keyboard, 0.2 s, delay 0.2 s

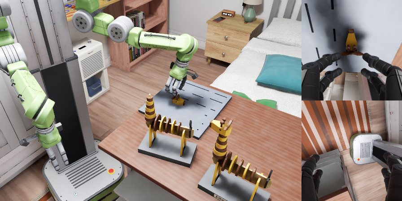R -393 763 675, -14 97 18, -61 -23 76, 126, tips 18 -74 147, 18 74 147, -18 74 147, -18 -74 147. L 97 759 1055, -17 98 10, -56 -1 -83, 42, tips 18 29 147, 18 -29 147, -18 -28 146, -18 29 147. Base. Camera 855, -2 62 79, 100 3 0

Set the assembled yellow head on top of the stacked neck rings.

L> f2 x1
